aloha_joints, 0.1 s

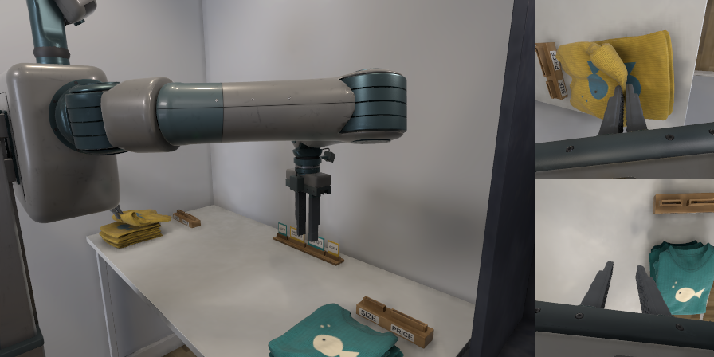R joints 94 54 -105 118 -94 79 -106, 522 -289 239, 0 0 -100, -17 -99 0, 40. L joints 88 110 -126 121 -127 35 124, 333 612 117, 42 4 -91, -90 -10 -42, 6. Torso joints 843. Base. Camera -114 -859 582, 64 73 -22, 75 -66 -2
[1.532, 1.919, -2.198, 2.105, -2.213, 0.615, 2.163, 0.04, 1.638, 0.951, -1.834, 2.061, -1.635, 1.372, -1.857, 0.31, 0.843, 0.000, 0.000, 0.000]

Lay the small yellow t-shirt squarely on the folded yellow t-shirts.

[1.558, 1.950, -2.276, 2.118, -2.313, 0.575, 2.211, 0.03, 1.638, 0.951, -1.834, 2.061, -1.635, 1.372, -1.857, 0.31, 0.843, 0.000, 0.000, 0.000]
